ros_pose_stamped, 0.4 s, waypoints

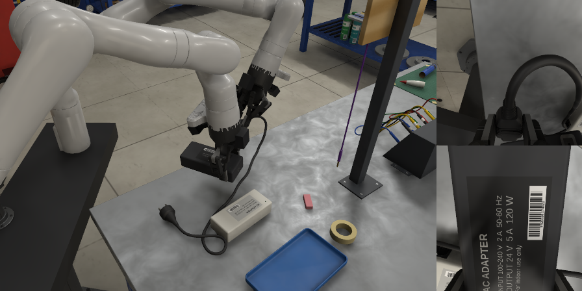R 569 38 107, 11 5 -99, 45 89 9, 64. L 608 213 132, -38 -34 -86, 63 -78 3, 27. Camera 549 -684 730, -1 79 -61, 100 1 0
right_pose: {position: {x: 0.5693, y: 0.0379, z: 0.1065}, orientation: {x: 0.232, y: 0.971, z: 0.037, w: 0.047}}
right_gripper: {position: 0.0644}
left_pose: {position: {x: 0.6082, y: 0.2129, z: 0.1317}, orientation: {x: 0.910, y: 0.319, z: -0.242, w: 0.103}}
left_gripper: {position: 0.0266}

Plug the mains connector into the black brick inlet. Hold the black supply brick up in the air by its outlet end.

right_pose: {position: {x: 0.5889, y: -0.0250, z: 0.1620}, orientation: {x: 0.416, y: 0.900, z: 0.114, w: 0.065}}
right_gripper: {position: 0.0513}
left_pose: {position: {x: 0.5919, y: 0.1638, z: 0.2216}, orientation: {x: 0.858, y: 0.463, z: -0.131, w: 0.178}}
left_gripper: {position: 0.0131}
